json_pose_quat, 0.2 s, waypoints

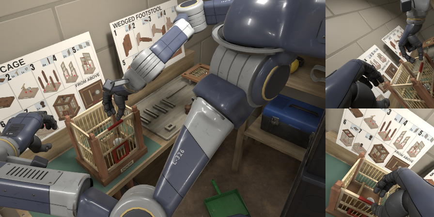R 482 154 248, 10 14 -99, 97 -22 7, 19, tips 15 30 124, 24 64 126, 6 64 125, -10 40 66, -21 39 60. L 518 356 307, 25 -51 -82, -36 73 -57, 34, tips 15 -22 124, 21 -71 126, 4 -71 126, -13 -72 122, -28 -74 109. Base. Camera -2 604 751, 44 -66 -61, -85 -52 -5
{"right": {"position": [0.482, 0.154, 0.248], "rotation": [0.021, -0.777, -0.623, -0.083], "gripper": 0.019, "thumb": [0.015, 0.030, 0.124], "index": [0.024, 0.064, 0.126], "middle": [0.006, 0.064, 0.125], "ring": [-0.010, 0.040, 0.066], "little": [-0.021, 0.039, 0.060]}, "left": {"position": [0.518, 0.356, 0.307], "rotation": [0.069, -0.218, 0.929, -0.292], "gripper": 0.034, "thumb": [0.015, -0.022, 0.124], "index": [0.021, -0.071, 0.126], "middle": [0.004, -0.071, 0.126], "ring": [-0.013, -0.072, 0.122], "little": [-0.028, -0.074, 0.109]}, "base": [0.000, 0.000, 0.000]}

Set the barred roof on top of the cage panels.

{"right": {"position": [0.482, 0.154, 0.253], "rotation": [0.021, -0.778, -0.623, -0.079], "thumb": [0.014, 0.030, 0.124], "little": [-0.021, 0.039, 0.059]}, "left": {"position": [0.518, 0.355, 0.308], "gripper": 0.035, "middle": [0.004, -0.072, 0.126], "little": [-0.028, -0.073, 0.110]}}
